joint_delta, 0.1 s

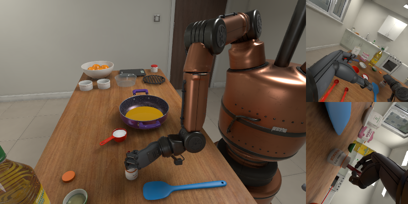R joints 8 82 -8 82 41 -72 -88, 579 -342 75, 9 -91 -41, 99 5 9, 4, tips 14 26 91, 16 48 92, 5 37 56, -8 35 50. L joints 22 68 4 86 93 57 -81, 575 72 210, -5 -98 -18, -100 5 0, 81, tips 13 10 103, 18 -89 104, 3 -89 105, -11 -90 102. Torso joints 211. Camera 853 -67 501, -73 -48 -49, -56 83 2

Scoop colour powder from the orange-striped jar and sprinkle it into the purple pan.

R507486506511493519513496t500503499i501496498m500500500r500500500
